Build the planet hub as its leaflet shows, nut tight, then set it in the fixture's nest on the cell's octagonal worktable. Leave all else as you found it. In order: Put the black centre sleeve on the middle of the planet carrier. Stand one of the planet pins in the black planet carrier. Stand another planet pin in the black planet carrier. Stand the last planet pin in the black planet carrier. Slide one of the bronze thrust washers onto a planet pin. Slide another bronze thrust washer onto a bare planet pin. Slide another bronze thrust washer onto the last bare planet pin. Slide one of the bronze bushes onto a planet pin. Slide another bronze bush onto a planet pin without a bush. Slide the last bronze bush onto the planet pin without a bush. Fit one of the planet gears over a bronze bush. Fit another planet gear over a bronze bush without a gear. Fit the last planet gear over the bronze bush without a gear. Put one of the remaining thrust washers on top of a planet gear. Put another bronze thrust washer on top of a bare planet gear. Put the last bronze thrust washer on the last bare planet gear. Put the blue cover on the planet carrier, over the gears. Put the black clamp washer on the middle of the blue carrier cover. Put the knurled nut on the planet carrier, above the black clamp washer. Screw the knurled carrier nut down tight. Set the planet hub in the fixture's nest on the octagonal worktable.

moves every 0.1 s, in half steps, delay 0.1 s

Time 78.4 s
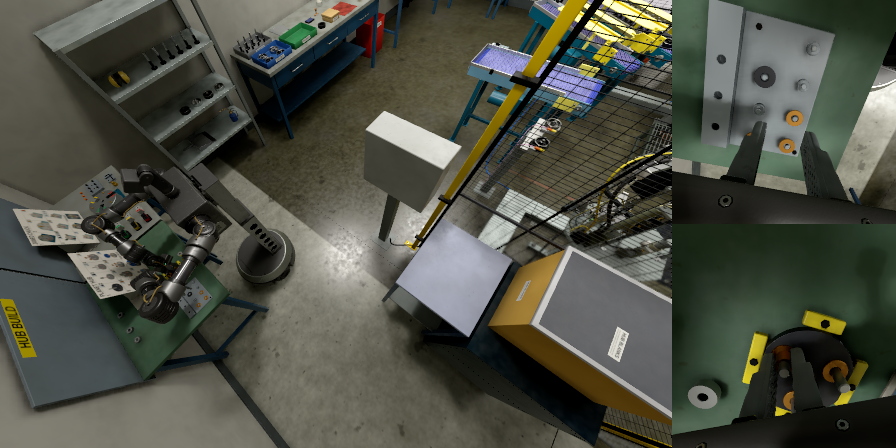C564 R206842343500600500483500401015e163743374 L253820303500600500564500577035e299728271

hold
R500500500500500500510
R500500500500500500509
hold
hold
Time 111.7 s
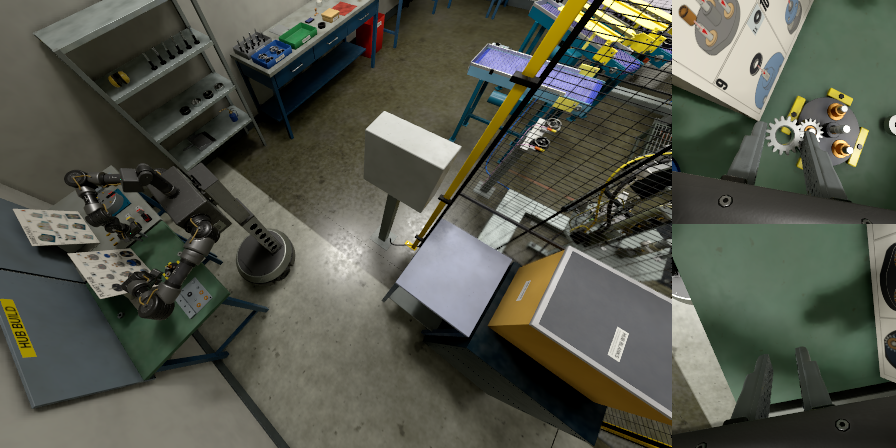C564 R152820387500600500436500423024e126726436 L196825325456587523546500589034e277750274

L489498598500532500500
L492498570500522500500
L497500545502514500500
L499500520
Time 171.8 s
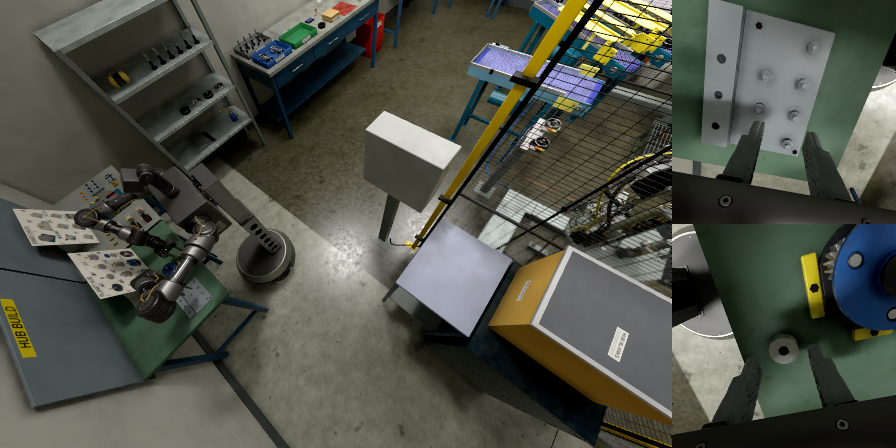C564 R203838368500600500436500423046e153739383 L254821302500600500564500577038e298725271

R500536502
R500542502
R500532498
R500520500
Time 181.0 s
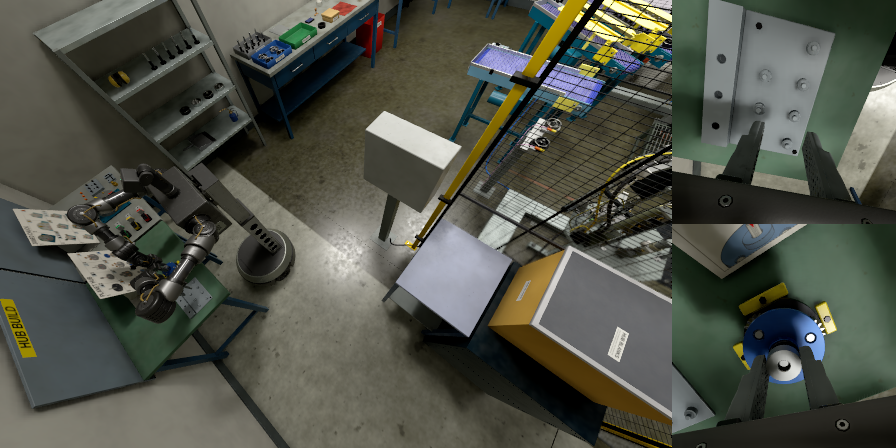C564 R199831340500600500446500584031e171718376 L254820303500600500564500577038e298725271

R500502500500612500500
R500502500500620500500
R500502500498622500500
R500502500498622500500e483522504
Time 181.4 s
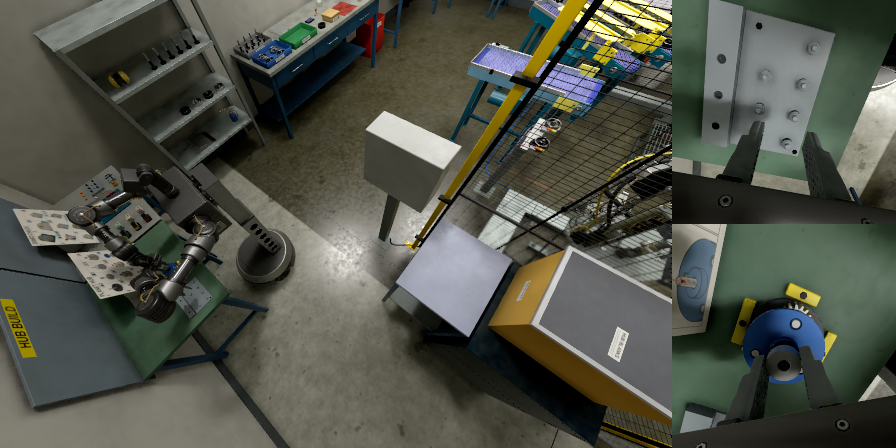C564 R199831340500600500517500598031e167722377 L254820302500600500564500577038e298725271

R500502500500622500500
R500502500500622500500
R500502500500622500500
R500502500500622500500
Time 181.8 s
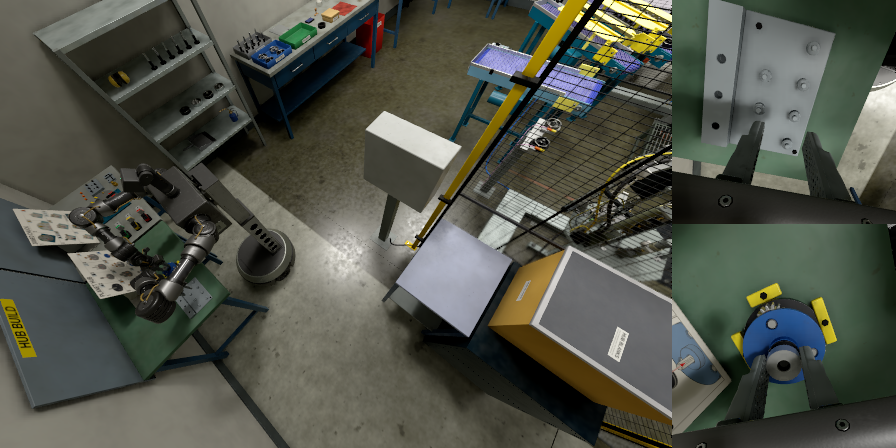C564 R199831340500600500583500556031e164727377 L254820303500600500564500577038e298725271

R500502500500622500500 L500500500
R500502500500622500500e489522503
R500502500500620502500
R500502500500622502500
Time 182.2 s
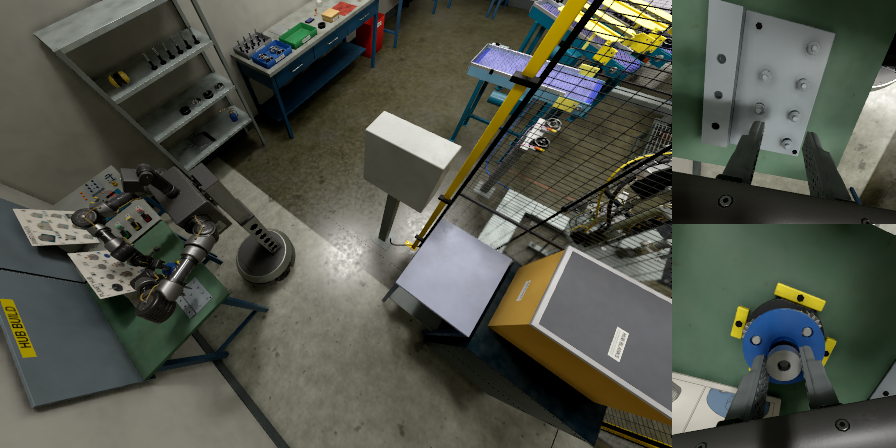C564 R199831340500600500598500479031e161732378 L254820302500600500564500577038e298725271

R500502500500624500500
R500502500500622500500
R500502500500622500500e498508500
R500502500500620500500e502496499
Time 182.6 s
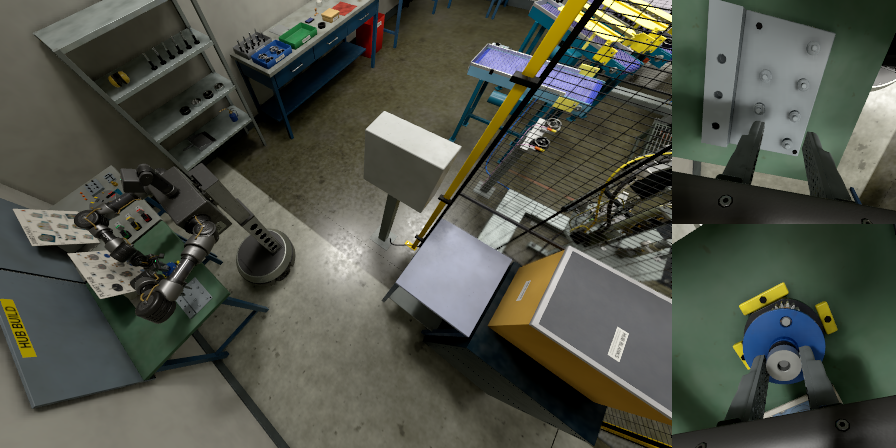C564 R199831340500600500552500415031e159737379 L253820302500600500564500577038e298725271

R500502500500622500500
R500502500500622500500e502500499
R500502500500622500500
R500502500500620500500e500504500
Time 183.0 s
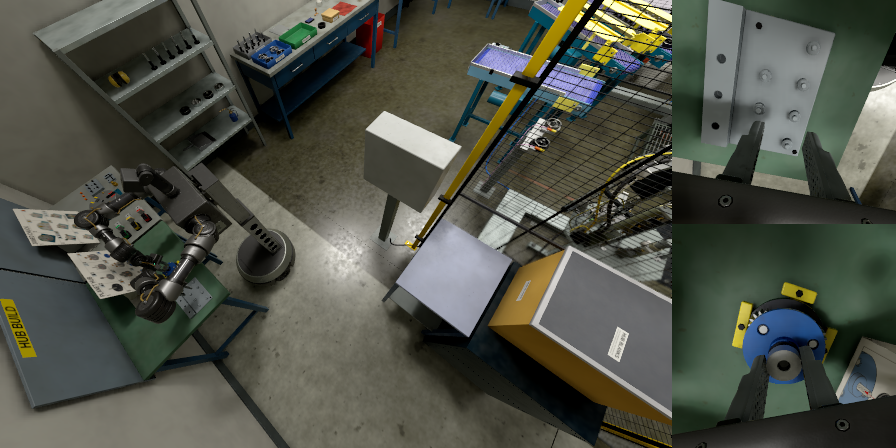C564 R199831340500600500474500403031e158737379 L253820302500600500564500577038e298725271

R500502500500620500500e502500499
R500502500500620500500e502496499
R500502500500618500500
R500502500500608500500e500502500
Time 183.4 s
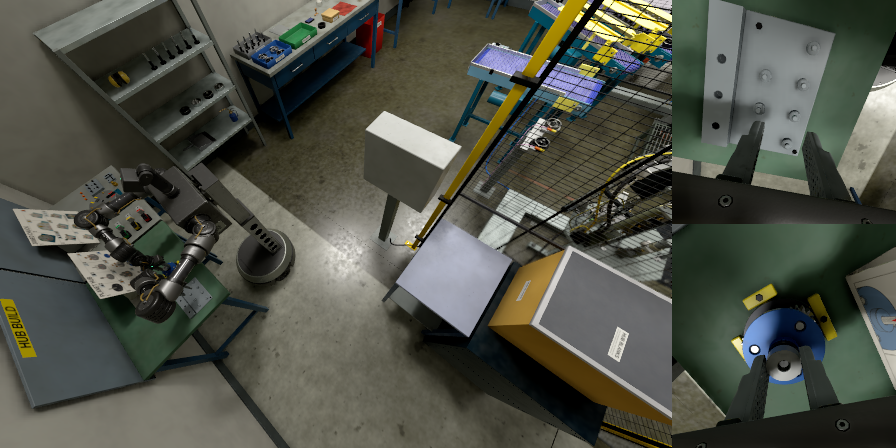C564 R199831340500600500413500451031e159736378 L254820303500600500564500577038e298724271

R500502500500590500511e502496499
R500502500500556500500
R500502500500528500500
hold
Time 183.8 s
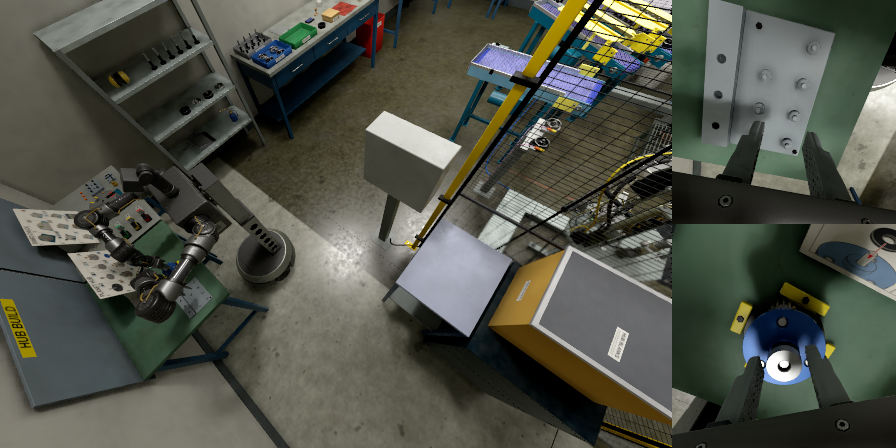C564 R199831340500600500400500501042e159737378 L254820302500600500564500577038e298724271

hold
hold
hold
hold
R500500500500466500500
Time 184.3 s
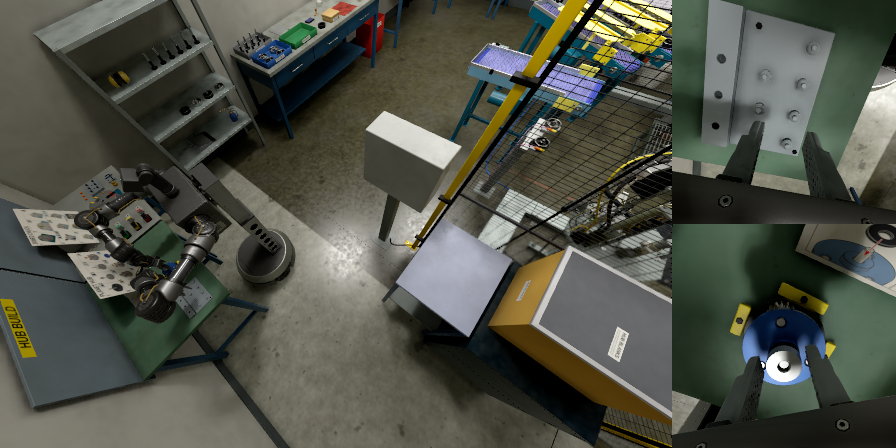C564 R199831340500600500400500503042e159737378 L254820302500600500564500577038e298724271

R500500500500430500500e506480500
R500498500500398500500
R500498502500386500500
R501498502500380500500
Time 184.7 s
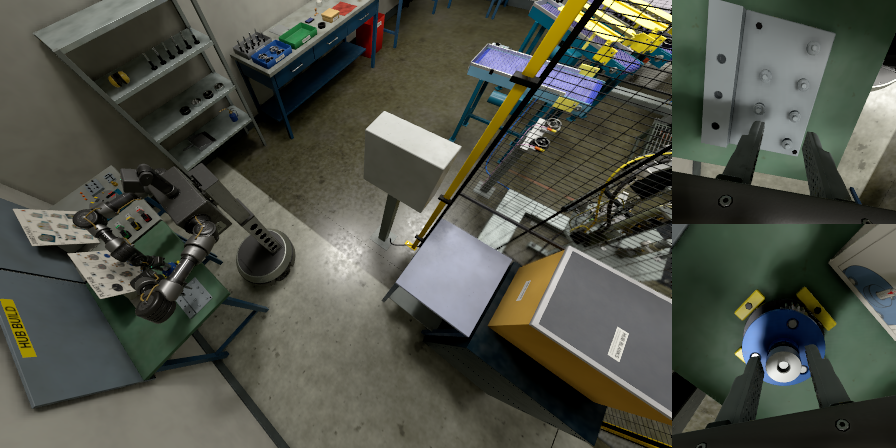C564 R199831340500600500410500457042e160734378 L254820302500600500564500577038e298725271

R502500500500380500500e514474495
R500500500500380500500
R498500500500380500500
R500500500500380500500e516474496
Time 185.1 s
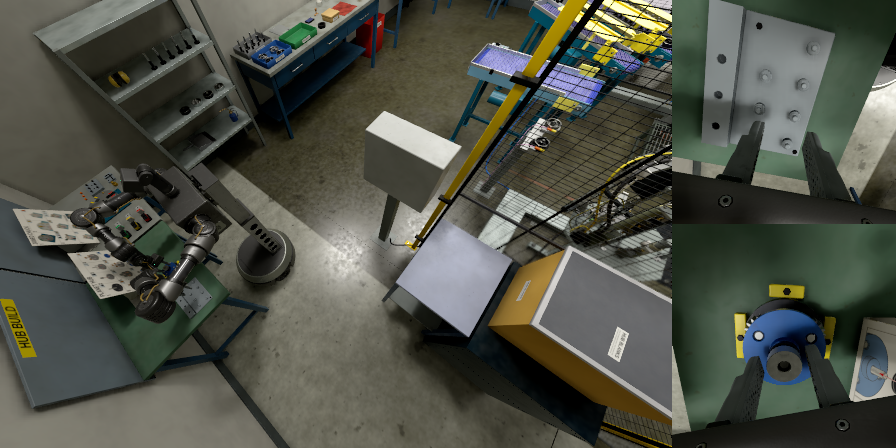C564 R199831340500600500469500405042e162730378 L254820302500600500564500577038e298725271

R500500500500380500500
R500498500500380500500
R500500500500380500500
R500498500500378500500e519472497
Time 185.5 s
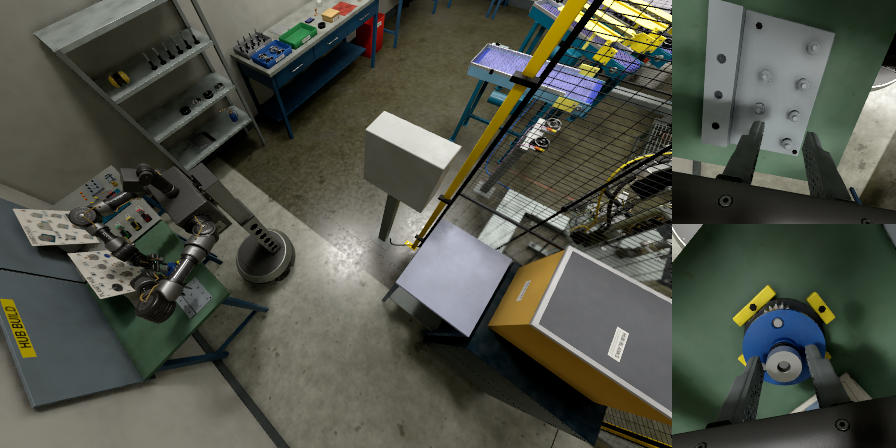C564 R199831340500600500547500411042e165725377 L254820302500600500564500577038e298725271

R500500502500380500500
R500498500498380500500e508488500
R500500500500380500500
R500500500500378500500e498500501
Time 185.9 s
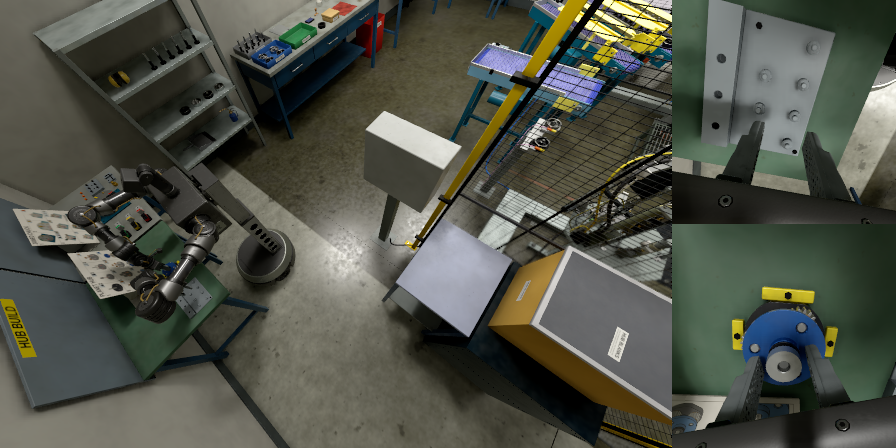C564 R199831340500600500596500472042e168721376 L254820302500600500564500577038e298725271

R500500500500380500500
R500500500500380500500e498500501
R500500500500380500500e496504501
R500500500500380500500
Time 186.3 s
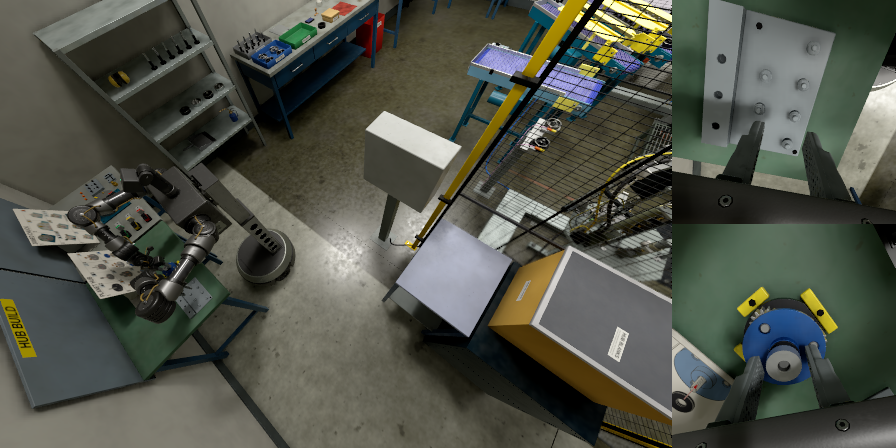C564 R199831340500600500586500550042e169720376 L254820302500600500564500577038e298725271

R500500500500378500500e498500501
R500500500500380500500
R500500502500380500500e498502501
R500498502500380500500e498500501
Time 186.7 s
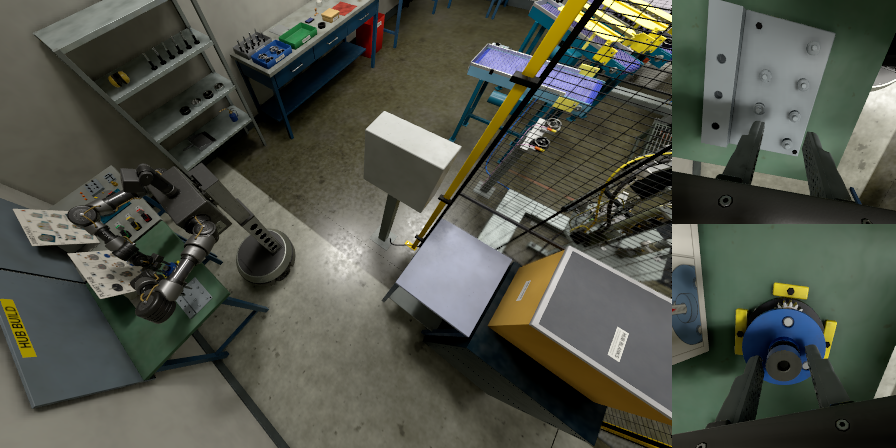C564 R199831340500600500523500597042e168721376 L254820302500600500564500577038e298725271

R500500500500382500500
R500500500500392500500
R500500500502410500477
R502498500502444500500
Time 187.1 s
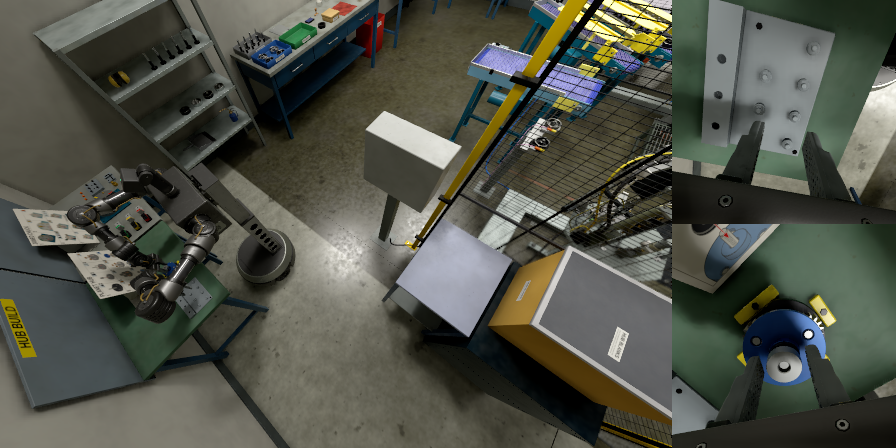C564 R199831340500600500451501587042e169719376 L253820302500600500564500577038e298725271

R500498500500472500500
hold
hold
hold
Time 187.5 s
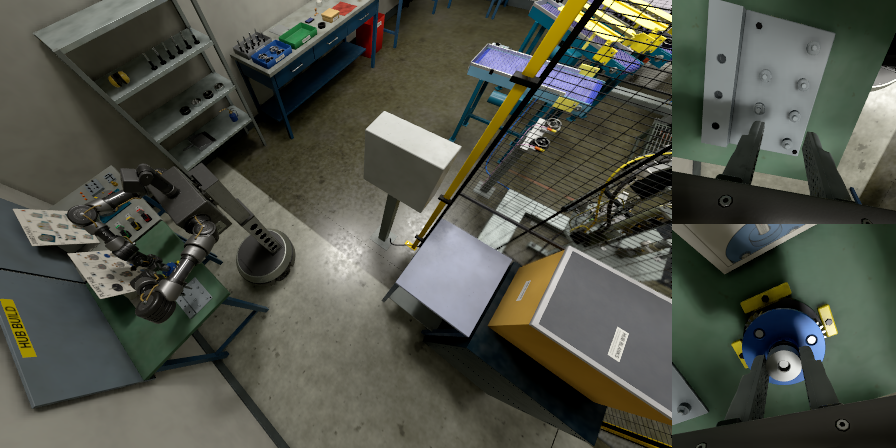C564 R199831340500600500435500576031e171718376 L254820302500600500564500577038e298725271

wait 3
R500500500500536500500
R500500500500572500500
R500500500500602500500
R500500500500612500500
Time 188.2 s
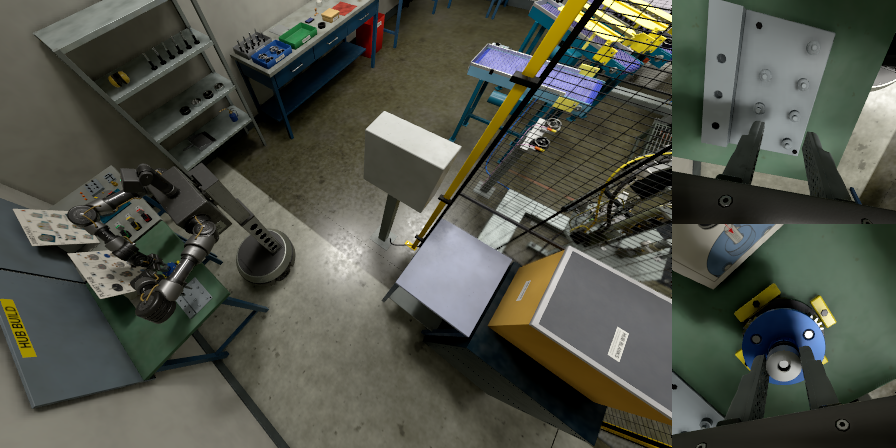C564 R199831340500600500461500592031e169720376 L254820302500600500564500577038e298725271

R500500500500618500500
R500500500500620500500e483522504
R500500500500620500500
R500500502500620500500
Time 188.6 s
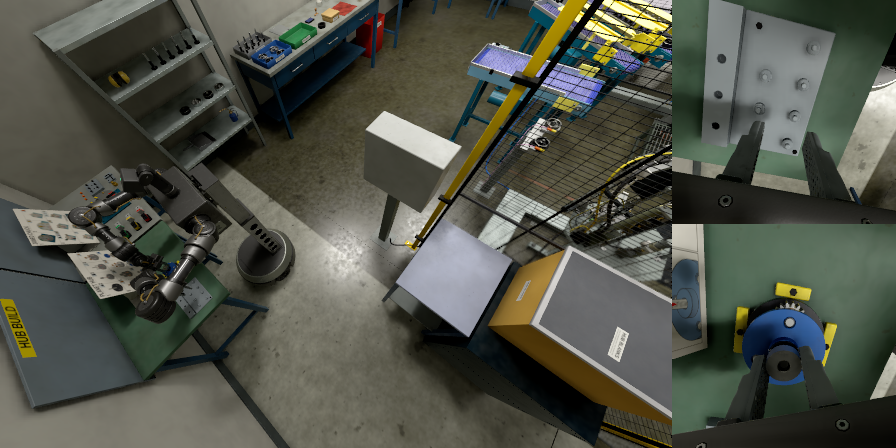C564 R199831340500600500537500593031e165724377 L254820302500600500564500577038e298725271

R500500502500620500500
R500500502500620500500e487524503
R500500502500622500500
R500500502500622500500
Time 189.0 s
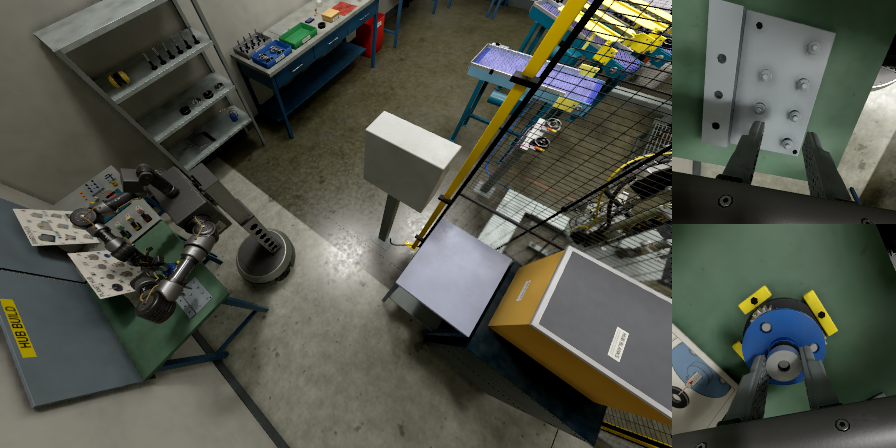C564 R199831340500600500593500538031e162729378 L254820302500600500564500577038e298725271

R500500502500620500500
R500500502500620500500e494522500
R500500502500622500500
R501500502500622500500
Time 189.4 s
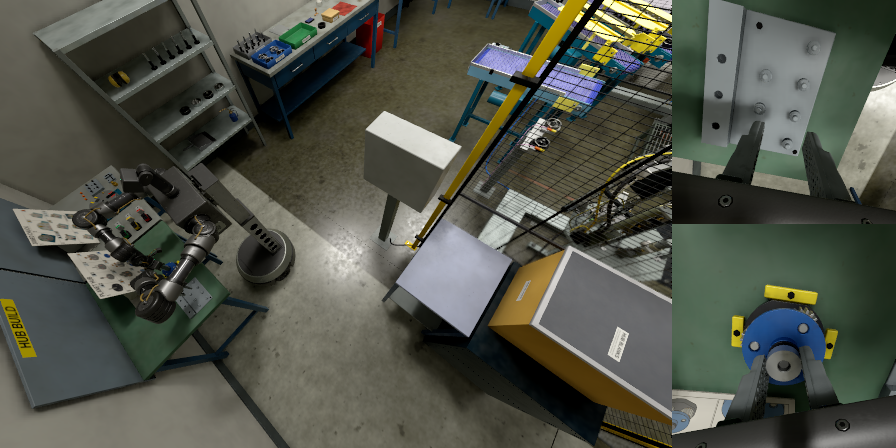C564 R199831340500600500591500459031e160734378 L254820302500600500564500577038e298725271

R501500502500620500500
R502500500500620500500e502502499
R502500500500620500500
R502500500500620500500e502500499
